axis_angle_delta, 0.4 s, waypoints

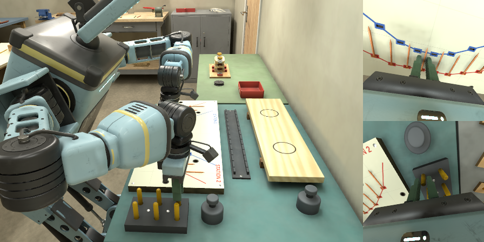R 423 -310 902, 0 0 -100, -9 -100 0, 18. L 364 71 873, -1 1 -100, 1 -100 -1, 13. Base. Camera 492 -904 1406, -8 89 -45, 100 8 -2

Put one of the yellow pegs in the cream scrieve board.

right position: 0.0 0.1 0.3; gripper: 0.0
left position: 0.1 -0.1 0.2; rotation: -0.30 0.00 -0.95 0.5; gripper: 2.1
base: 0.0 0.1 0.0
